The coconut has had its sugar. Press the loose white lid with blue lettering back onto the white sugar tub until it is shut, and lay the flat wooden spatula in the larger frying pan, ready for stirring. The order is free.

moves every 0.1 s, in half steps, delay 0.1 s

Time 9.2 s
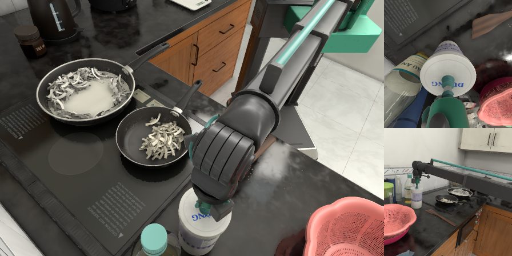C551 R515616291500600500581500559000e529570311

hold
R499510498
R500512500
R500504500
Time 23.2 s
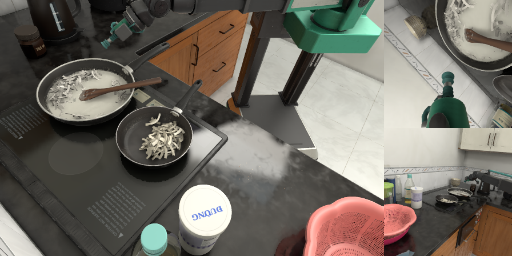C551 R446605405424555466561579492040e506579432

hold
hold
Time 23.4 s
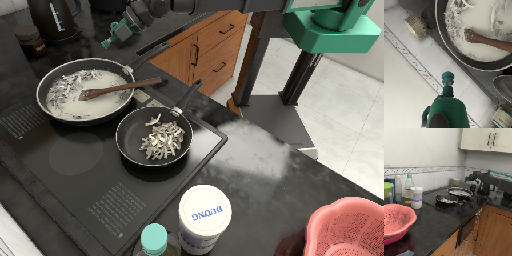C551 R446605405424555466561579492040e505579432

hold
hold
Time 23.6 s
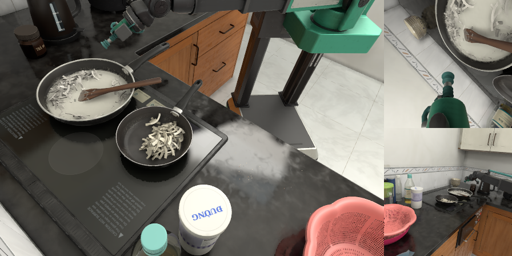C551 R446605405424555466561579492040e505579432

hold
hold
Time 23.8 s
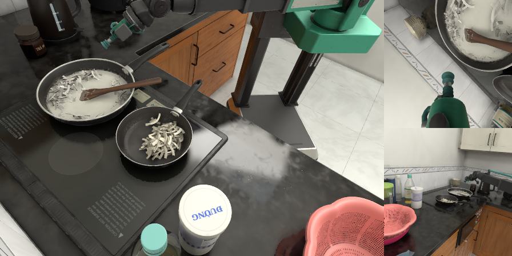C551 R446605405424555466561579492040e505579432

hold
hold
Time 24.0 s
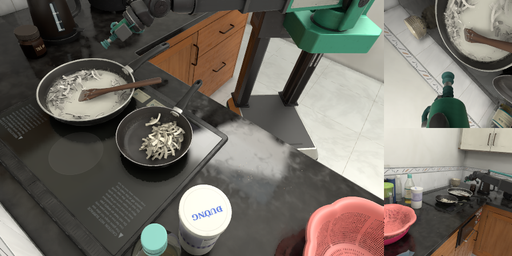C551 R446605405424555466561579492040e505579432

hold
hold
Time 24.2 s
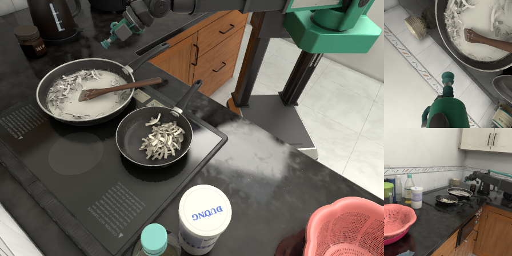C551 R446605405424555466561579492040e505579432

done
